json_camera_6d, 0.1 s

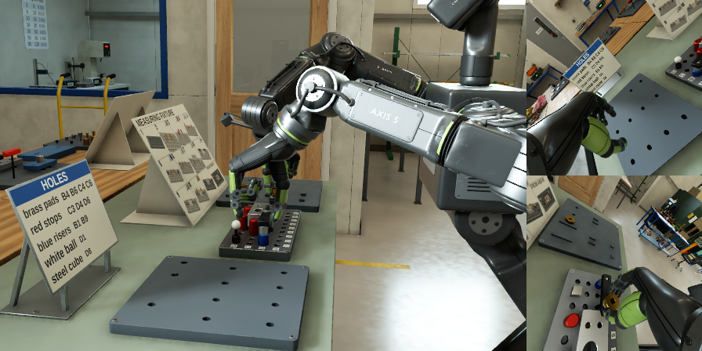R 28 31 1275, -3 97 22, 52 -17 83, 24, tips 16 27 124, 24 66 125, 7 66 125, -10 43 56, -22 42 51. L -10 59 831, -2 97 22, 95 9 -31, 28, tips 15 -17 124, 15 -77 125, 6 -43 75, -10 -40 66, -22 -39 60. Base. Camera 399, 2 -97 -22
{"right": {"position": [0.028, 0.031, 1.275], "rotation": [-0.851, -0.144, 0.504, 0.524, -0.175, 0.834], "gripper": 0.024, "thumb": [0.016, 0.027, 0.124], "index": [0.024, 0.066, 0.125], "middle": [0.007, 0.066, 0.125], "ring": [-0.010, 0.043, 0.056], "little": [-0.022, 0.042, 0.051]}, "left": {"position": [-0.010, 0.059, 0.831], "rotation": [0.319, -0.204, 0.925, 0.948, 0.088, -0.307], "gripper": 0.028, "thumb": [0.015, -0.017, 0.124], "index": [0.015, -0.077, 0.125], "middle": [0.006, -0.043, 0.075], "ring": [-0.010, -0.040, 0.066], "little": [-0.022, -0.039, 0.060]}, "base": [0.000, 0.000, 0.000]}

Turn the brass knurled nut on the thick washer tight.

{"right": {"position": [0.028, 0.030, 1.276], "rotation": [-0.856, -0.137, 0.498, 0.516, -0.184, 0.836], "gripper": 0.009, "thumb": [0.017, 0.040, 0.121], "index": [0.022, 0.057, 0.122], "middle": [0.006, 0.060, 0.122], "ring": [-0.010, 0.043, 0.056], "little": [-0.021, 0.041, 0.051]}, "left": {"position": [-0.010, 0.059, 0.831], "rotation": [0.319, -0.204, 0.926, 0.948, 0.088, -0.307], "gripper": 0.028, "thumb": [0.015, -0.017, 0.124], "index": [0.016, -0.078, 0.125], "middle": [0.006, -0.043, 0.075], "ring": [-0.010, -0.040, 0.066], "little": [-0.021, -0.039, 0.060]}, "base": [0.000, 0.000, 0.000]}
